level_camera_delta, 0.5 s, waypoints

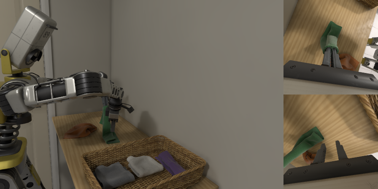R -140 389 958, -11 96 25, 5 25 -97, 30. L -227 347 1215, 20 89 -41, -79 -10 -61, 4. Base. Camera 532, 1 21 98, 100 -4 0

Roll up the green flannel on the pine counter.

R503491490516473492500 L503456493512535488498 B500500500
